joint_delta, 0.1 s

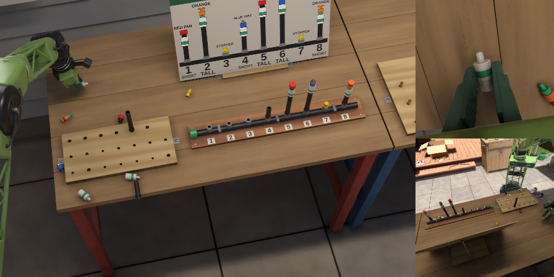R joints -19 58 71 -17 48 -99, 1039 285 38, 15 -18 -97, -77 -64 0, 20. Torso joints 641. Base. Camera 136 -607 1736, 45 21 -87, 40 -92 -1

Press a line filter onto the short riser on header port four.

R500497499501505498480
